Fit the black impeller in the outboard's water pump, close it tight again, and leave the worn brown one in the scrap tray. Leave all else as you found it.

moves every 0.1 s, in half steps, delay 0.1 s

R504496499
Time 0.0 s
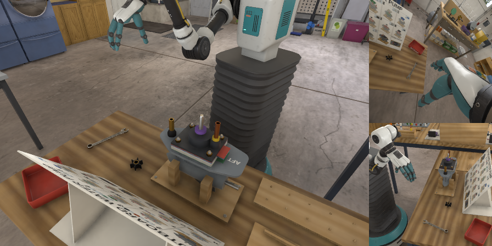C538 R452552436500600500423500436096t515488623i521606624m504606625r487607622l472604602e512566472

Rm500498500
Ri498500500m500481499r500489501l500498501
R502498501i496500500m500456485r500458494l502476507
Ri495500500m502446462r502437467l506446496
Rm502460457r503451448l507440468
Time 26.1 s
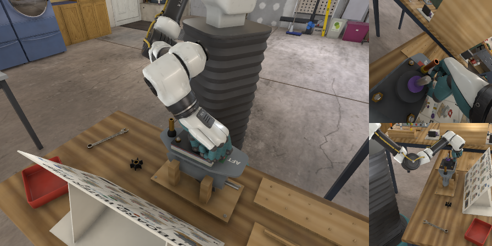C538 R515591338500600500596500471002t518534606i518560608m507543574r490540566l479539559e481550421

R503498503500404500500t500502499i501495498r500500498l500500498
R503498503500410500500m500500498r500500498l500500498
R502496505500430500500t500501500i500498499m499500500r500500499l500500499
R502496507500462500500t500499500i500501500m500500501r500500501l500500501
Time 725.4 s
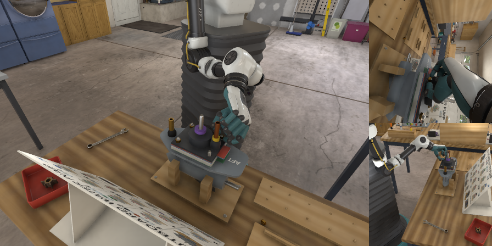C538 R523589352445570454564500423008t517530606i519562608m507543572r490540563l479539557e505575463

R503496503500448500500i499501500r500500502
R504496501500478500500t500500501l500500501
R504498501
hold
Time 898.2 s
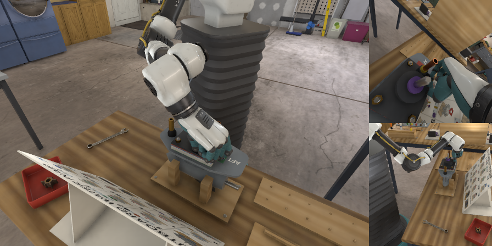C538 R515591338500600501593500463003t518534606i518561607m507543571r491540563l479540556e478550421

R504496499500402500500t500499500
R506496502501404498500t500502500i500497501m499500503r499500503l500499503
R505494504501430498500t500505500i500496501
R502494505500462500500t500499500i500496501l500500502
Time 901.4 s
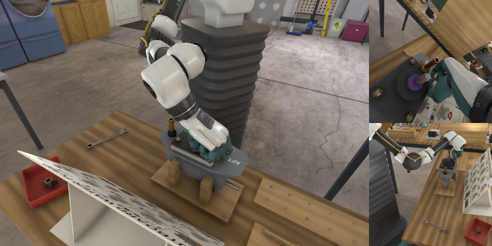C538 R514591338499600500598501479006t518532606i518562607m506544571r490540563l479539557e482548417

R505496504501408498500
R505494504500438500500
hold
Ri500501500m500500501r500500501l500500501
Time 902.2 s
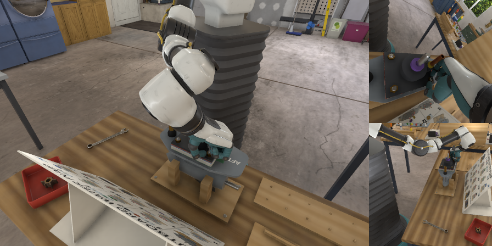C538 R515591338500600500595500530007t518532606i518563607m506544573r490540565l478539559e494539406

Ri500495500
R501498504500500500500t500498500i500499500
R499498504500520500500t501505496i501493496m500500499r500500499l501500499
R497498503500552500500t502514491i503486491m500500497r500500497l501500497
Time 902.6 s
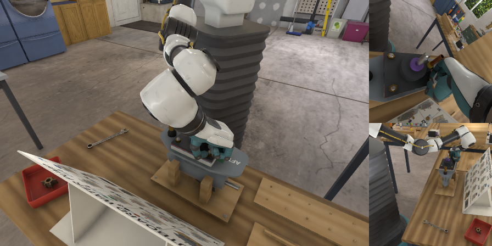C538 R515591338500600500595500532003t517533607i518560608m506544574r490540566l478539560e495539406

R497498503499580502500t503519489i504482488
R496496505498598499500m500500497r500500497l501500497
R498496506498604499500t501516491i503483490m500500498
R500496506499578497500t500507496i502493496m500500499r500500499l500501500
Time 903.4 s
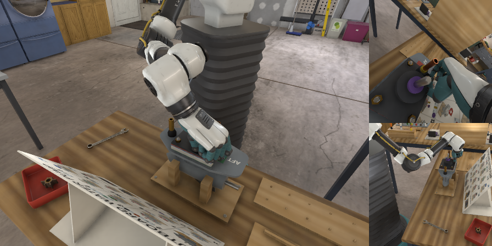C538 R515591338500600500594500466005t518533606i518561607m506544572r491540563l479539557e478549420

R504496499500400500500t500499500
R506496502501412498500t499505500i500496501m500500503r499501503l500500503
R505494504500440500500t499504501
R502494507500470500500t500504500i501496500
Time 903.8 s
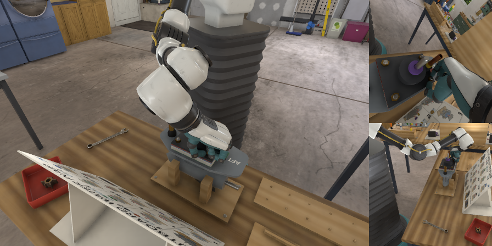C538 R515591338501600500597499525004t517533606i518561608m506543573r490540565l479539559e494540407

Rt501503498i501497498m499500500
R498498506500510500500t502511493i502490493m500500497r500500497l500500498
R499498504499540502500t503517489i503484489
R497498503499570502500t502514492i502487492m500500497r500500497l501500497
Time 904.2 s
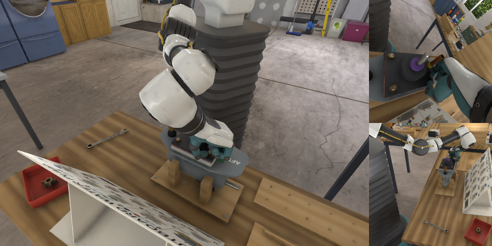C538 R515591338500600500596499529002t517534606i518559607m506544573r490540565l479539559e492541408

R497498503499592502500i503486492m500500497r500500497
R497498503500602500500t502516490i503484490m500500497l501501498
R499496504499590497500t501510495i502490495m500500499r500500499l500500499
R501496504499556497500t500501500i500499500m500500502r500500501l500500501
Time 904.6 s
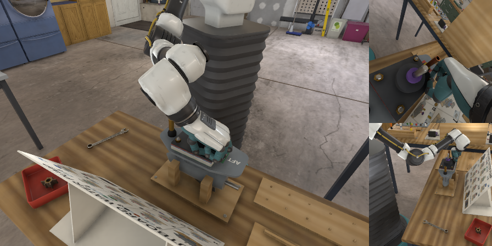C538 R515591338499600501598501479002t517535606i518560607m506544569r490540562l479540556e480548418

R501498504500506500500t501498500i499502500r500500502
R501498503500452500500t501496500i499503499
R502498501500416500500
R504496499500402500500t500498500i500501500
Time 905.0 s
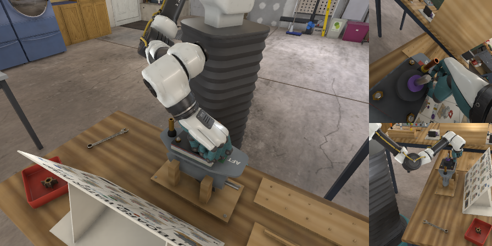C538 R514591338500600501597500475006t517532606i518562607m506544571r490540563l479540557e480548418

R506496500500404500500t500501500i500501501m500500503r500500503l500499503
R507494505500426500500t500505500
R504494506500458500500
hold
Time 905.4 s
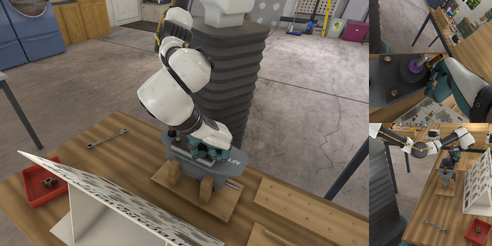C538 R515591338500600501596500529005t517534606i518564608m506543574r490540566l478539560e495539406

R498496506498500499500t501503498i501495498r500500499l501500499
R499498504498526499500t501511493i502487493m500500497r500500497l501500497
R499498502499560502500t502517489i503482489
R499496502499586502500t502517490i503485491m500500497r500500497l501500497
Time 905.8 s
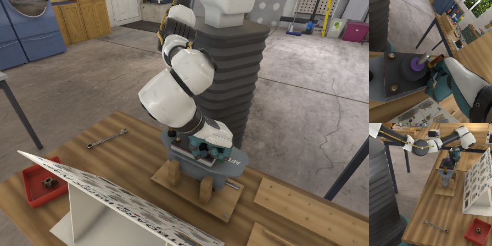C538 R515591338500600500597500523001t518536605i518560606m506544572r490540564l479539558e490543410

R499496504500598500500t503518489i503484491m500500497r500500497l501500497
R499496504499598497500t502514492i501487493r500500498l500500498
R501496504499570497500t501505498i501495498m500500501r500500501l500500501
R503498503501530498500t500498500i501501499
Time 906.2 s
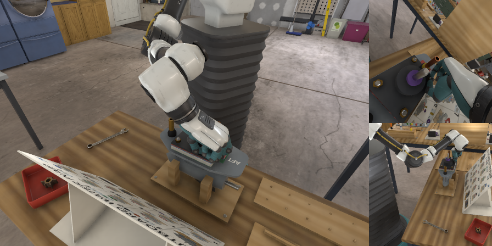C538 R514591338500600500593500464000t518537606i521560607m506544569r490540561l479539555e476550423

R505498504500472500500t500497501i499502499
R504498501499426502500
R504496499499404502500i499501500
R504496499500402500500
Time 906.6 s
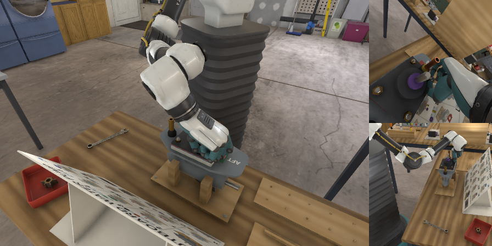C538 R515591338499600500599501484004t517534607i521562606m506544571r490540563l479539557e483547415

R505496504501416498500t501505500i498497502m500500504r500500503l500500503
R504496506501446498500t500501500
R502496505500476500500t500499499i499499501
Rt500506496i500496497m500500499l500501500
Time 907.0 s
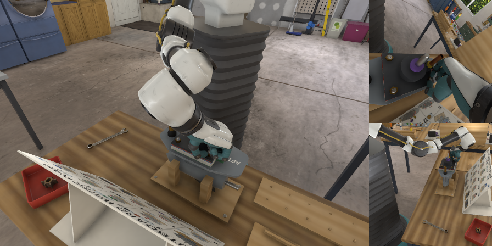C538 R515591338501600501595499531003t518534607i518560608m506543574r490540565l479539559e495539406

R499498504499514502500t502515492i502490493m500500497r500500497l500500498
R497496503499546502500t503521487i504484489m500500497l501500497
R497496503499576502500t503520488m500500497r500500497l501500497
R497496503500596500500t502520488i504483489m500500497r500500497l501501497
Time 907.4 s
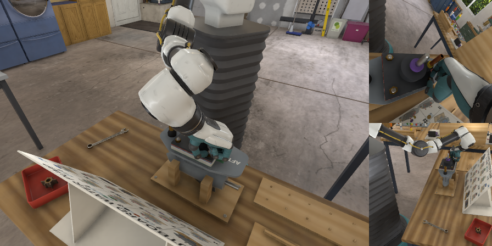C538 R515591338500600500599500516002t518535606i518560607m506544572r490540563l479539557e487544412

R499496504500604500500t502519489i504483490l500500498
R501496504498584499500t501510495i502491496m500500499r500500499l500500499
R501496503498548499500t501500500i500500499m500500502r500500502l500500502
R501498503498494499500t503497501i500502500r500500502l500500502
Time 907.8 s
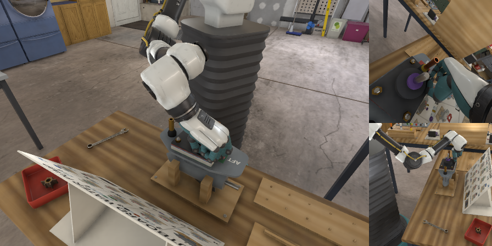C538 R515591338500600500591500459002t516535606i518560608m507544569r490540561l479539555e476551423

R502498501500444500500t502497501i499502500
R504498501500412500500
R504496499500402500500t500499499i500501500
R506496502500406500500t500499499
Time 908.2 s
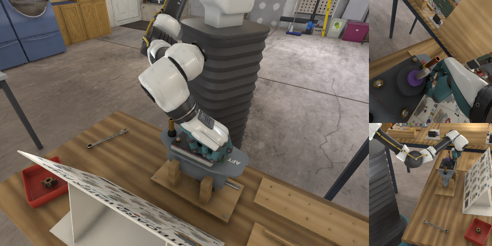C538 R515591338500600500600500494005t518533607i518562607m507544571r490540563l479539557e485546413

R505496504500434500500
Rt500499500r500500501
Rm500500501r500500502l500500501
hold
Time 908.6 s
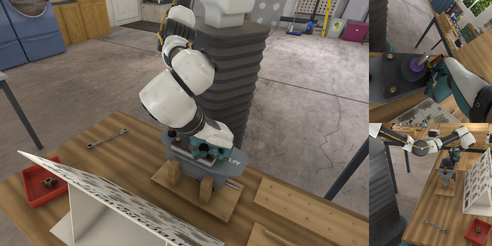C538 R515591338500600500595500530006t518532606i518563607m507544571r491540563l479539557e494540406

R499494504500500500500t500499500m500500502l500500501
R501496503t499499500r500500501l500500501
Rt499499500m500500502l500500501
Rr500500501
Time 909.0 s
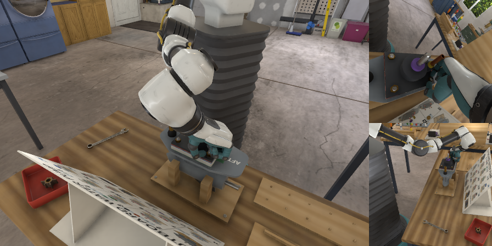C538 R515591338500600500595500530007t518531606i518563607m507543573r490540565l478539558e494540406

Rl501500501
hold
R501494504
R501494504
hold
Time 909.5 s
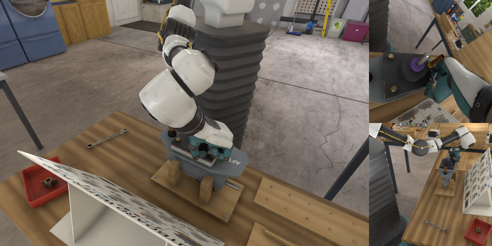C538 R515591338500600500595500530007t518531606i518563607m507543574r491540566l479539559e494540406

hold
R501496504500498500500t500505500i500496500
R501498504500496500500
Ri500496500
R501498504500506500500t500498500i500500501
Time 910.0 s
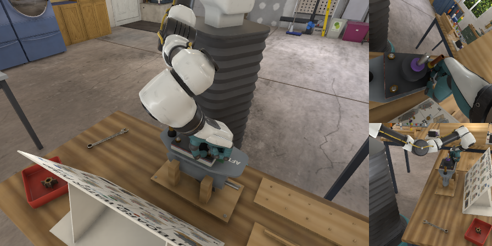C538 R515591338500600500595500532002t518534606i518560608m507543574r491540566l479539559e495539406

R499498504499536502500t500505497i501494497m500500499r500501499l500500499
R497498503499568502500t502513492i503487492m500500497r500500497l500500497
R497498503499590502500t503518489i504483488
R496496505498600499500t503517490i503483489m500500497r500500497l501500497
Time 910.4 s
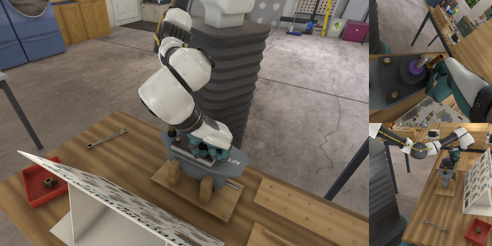C538 R515591338499600500600501505001t517535605i520559607m507543572r491540564l479539557e484546414

R498496506499592497500t502511494i501489493m500500499r500500499l500500499
R499496504499560497500t502502499i501498499m500500501r500500501l500500501
R499498502500512500500t502498500i501501500m500500502
R501498503499456502500t502496501i500503499
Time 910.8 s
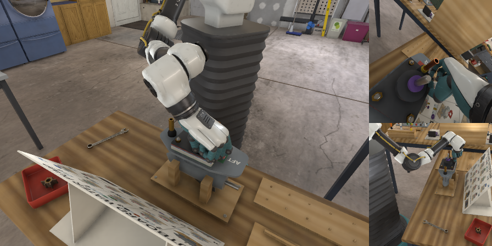C538 R515591338501600500590500457001t516535605i520560608m507543571r491540563l479539557e475551424

R502498501499418502500i500502499
R504496499500402500500t500499500
R506496500501404498500i499500500m500500502r499500503l500500502
R505496504501424498500t500505500i497501501
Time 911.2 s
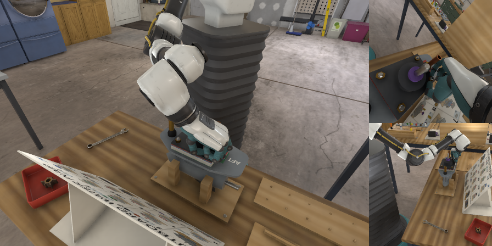C538 R515591338500600500600500505005t517533606i520562607m507543572r491540564l479539557e489544411

R504494506500454500500l500500502
Rt501499500
R502496507499498502500t501506496i501493497m500500499r500501498l500500499
R499498504499524502500t502514491i503485492m500500497r500500497l500500497
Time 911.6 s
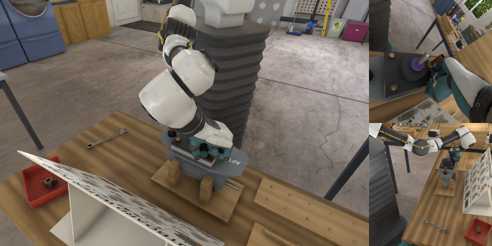C538 R515591338500600500595500533005t518534606i518563608m507543574r490540566l479539560e495539406

R497498501499556502500t503519489i504483490m500500497r500500497l501500497
R497498501500584500500m500500497r500500497l501501497
R497496503498600499500t503519489i504483491m500500497r500500497
R498496506498604499500t503516492i503487493
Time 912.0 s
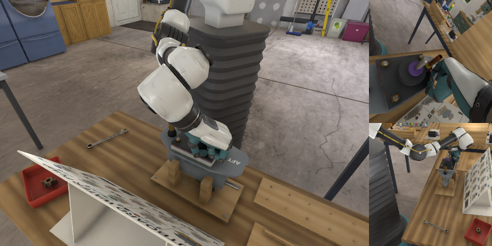C538 R515591338499600501600501496001t517536606i518560606m507543570r490540562l479540556e482547416

R501496504498576499500t502506497i501495497m500500501r500500501l500499500
R502498505501534498500t501498500i499501500l500499501
R504498506501476498500t502496501i497502499
R503498503500430500500
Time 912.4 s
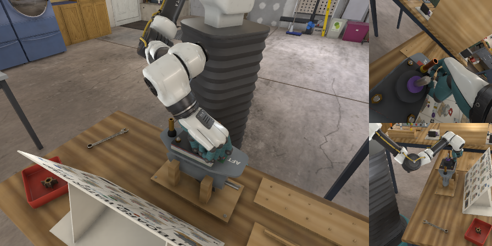C538 R515591338500600501591500458002t516535606i519561607m507543570r490540562l479539556e476550422

R502498501498406499500i499501500
R504496499500402500500t500499500m500500501r500500501l500500501
R506496502500412500500t500505500i500497502m499500504r500500504l500500504
R505496504500442500500i500501501
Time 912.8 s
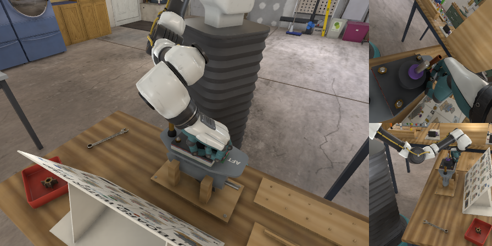C538 R515591338500600500599500514005t517533606i518562607m507543571r490540563l478539557e491542409

R502496505500472500500t500501499i500500501m500500502
Rt501507495i501493496m500500499r500501499l501500499
R501498504499512502500t502515491i503485492m500500497r500500497l501500497
R499498502499544502500t503519488i504483489m500500497
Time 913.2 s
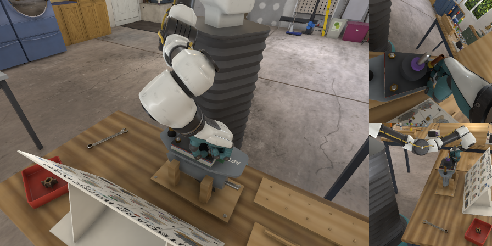C538 R515591338500600501595499532002t518535606i518560607m506543573r490540566l479539559e494539406

R499496504499574502500t502519488m500500497r500500497l501500497
R498496506498594499500t502520488i502482489m500500497r500500497
R498496506498604499500m500500497r500500497l500500498
R499496504498588499500t503510495i502491496m500500499r500500499
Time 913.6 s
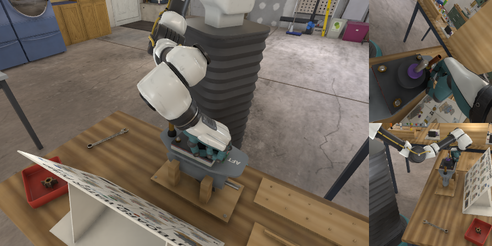C538 R515591338500600500599500486001t515536606i518560607m506543569r490540562l479539556e479549419

R499496502500552500500t503499500i499500500m500500502r500500502l500500501
R499498502500500500500t503497501i499502500r500500502
R502498501500448500500t503496501i499502499
R502498501500412500500t501497501
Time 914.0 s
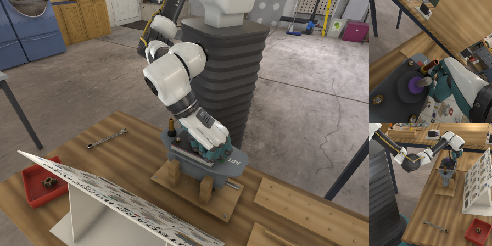C538 R515591339500600500593500463003t516534607i518561607m506543570r490540563l479539556e477550421

R504496499500400500500t500499500i500501500
R506496502500404500500t500499500
R507496505500434500500
R504496506500466500500t500499500
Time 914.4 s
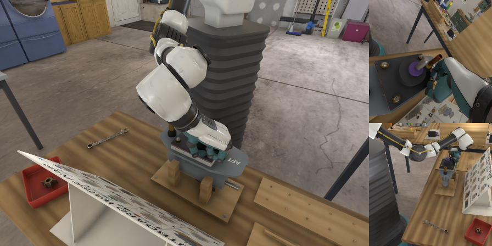C538 R515591338500600500599500516005t517533606i518563607m506543570r490540563l479539556e490543410

Rt500500499
hold
hold
R501496503500498500500t500504501i500496501m500500504r500501503l500500503
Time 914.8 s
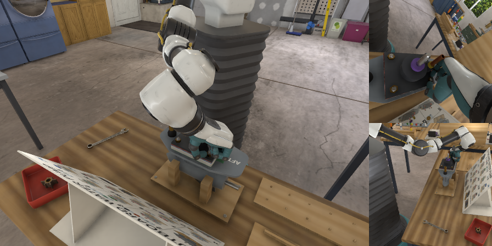C538 R515591338500600500595500531006t517532606i518563607m506543571r490540563l479539556e494540406

R501496503500496500500
Rt500502501i500496501
R501498504500506500500t501502498i501497498
R499498502499536502500t501510494i502490494m500500498r500500498l500500498
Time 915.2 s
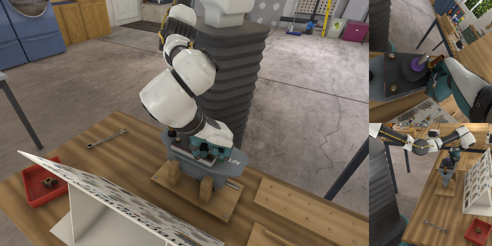C538 R515591338500600501595500532003t517534607i518560608m506543574r490541566l479539559e495539406

R497498503499568502500t502517489i503484489m500500497r500500497
R497496503498590499500t503519488i504483489m500500497l501500497
R496496505498602499500t503520488i503482489m500500497r500500497
R499496504498592499500t503512494i502488494m500500499r500500499
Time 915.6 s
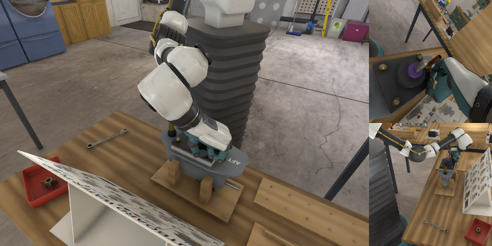C538 R515591338500600500599500489001t516535606i519559607m506543571r490540563l479539556e480548418

R499496504498560499500t502502499i501498499m500500501r500500501l499500501
R501498504501512498500t502497500i499502500m500500502
R502498505500456500500t502495501i498503499
R502498501499418502500i499502500
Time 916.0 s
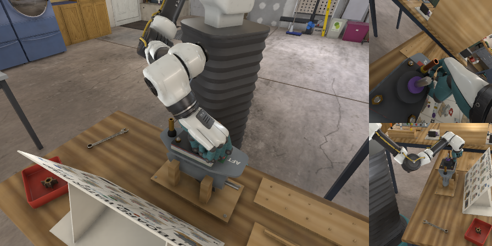C538 R515591338500600500591500458002t516535606i520560608m506543571r490540563l478539557e476551423

R504496499500402500500t500499500
R504496499500404500500m500500502r500500503l501500503
R505496504500424500500t501505500i499496501
R504496506500454500500
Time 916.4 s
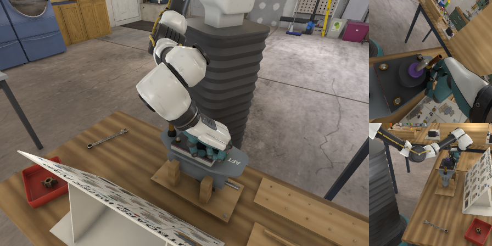C538 R515591338500600500598500520005t517532606i519562607m506543573r490540565l479539559e492541408

Rt501502500i499501500
R500498506500498500500t501507496i501494496m500500499r500500499l500500499
R499498504500524500500t502514491i503486491m500500497r500500497l500500497
R499498504499556502500t503519488i504482489
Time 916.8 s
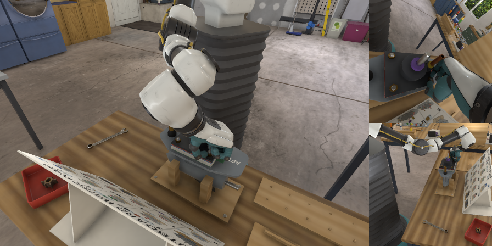C538 R515591338500600500595500532002t517535606i518560607m506543573r490540566l479539559e494540407

R497498503499584502500m500500497r500500497l501500497
R497496503500600500500t503519488m500500497r500500497
R499496504499602497500t504516491i503485492
R499496504498574499500t502506497i501494497m500500501r500500501
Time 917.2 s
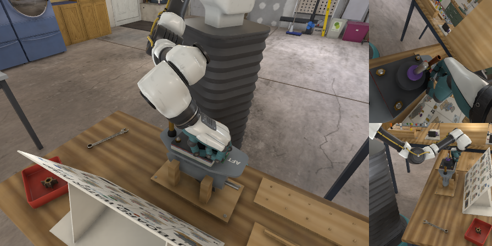C538 R515591338500600501598501479001t514536606i518559607m506543569r491540562l479540556e478549420

R499496504498536499500t502498500i500501500m500500502l499500501
R499498502500478500500t502496500i499503499
R500498500500432500500t502496501
R503498499500404500500t501498500
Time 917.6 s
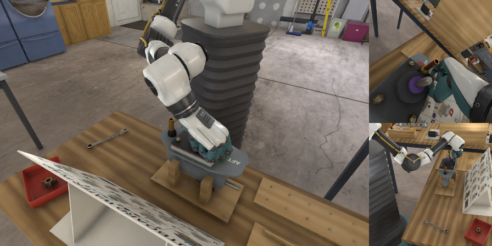C538 R514591339500600501595500467004t515533606i518562607m506543570r491540563l478540557e479549420

R506496500500402500500
R508496503500412500500t502504500i500501501m500500504r499500503l501500503
R506494506500442500500
R502494507500472500500
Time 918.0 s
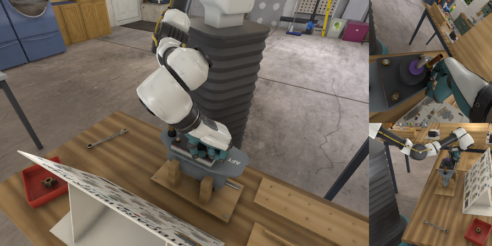C538 R515591338500600501597500526004t517534606i518563607m506543573r490540565l479539558e494540406

R500496506498494499500t501503498i501496498m500501500
R499496504498512499500t501511493i502488494m500500497r500500497l500500498
R499498502499544502500t502517489i503483490
R499496502499574502500t503518489i503484491m500500497r500500497l501500497
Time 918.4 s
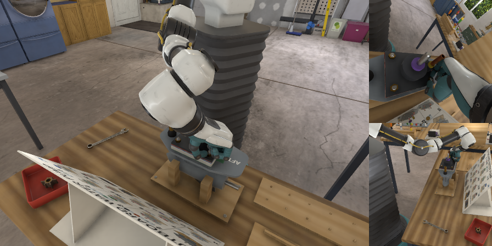C538 R515591338500600500596499528002t517535606i519561606m506543572r490540564l479540558e492542408

R499496504499594502500t503519489m500500497r500500497
R499496504498604499500i502483491m500500497l501501498
R501496504499588497500t502509495i501492496m500500499r500500499l500500499
R501496504499552497500t502499500i501500500m500500502r500500502l500500501
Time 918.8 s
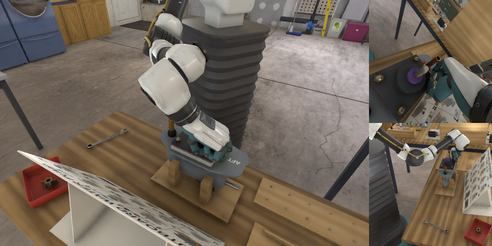C538 R515591338499600500595501469000t515536606i518560606m506543569r490540561l479540555e477550422

R501498503501500498500t502497501i501502500r500500502
R501498503500446500500
R504498501499412502500
R504496499500400500500t500499499
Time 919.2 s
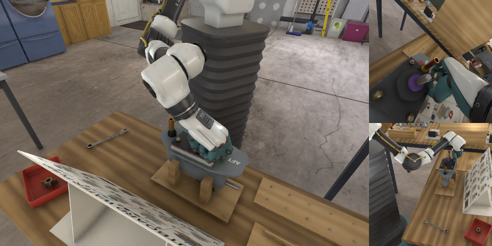C538 R514591339500600500597500476004t516534606i519562607m506543571r490540563l479540557e481548418

R506496502500406500500
R505496504500432500500
R502494505i500499499
R501494504500490500500
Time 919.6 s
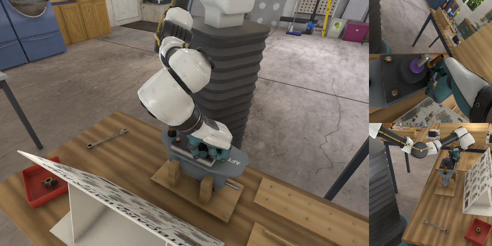C538 R515591338500600501596500529005t516533606i519562607m506543571r490540563l479540557e494540406

Rt500501500
hold
hold
hold
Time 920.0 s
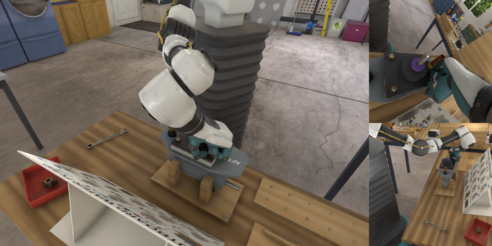C538 R515591338500600501595500531004t516533606i519561606m506543571r490540563l479540557e494539406

hold
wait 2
R501498504500498500500t501499501i499498502m500500504r500500503l500499503
R502498505500496500500
R503498503i499499502
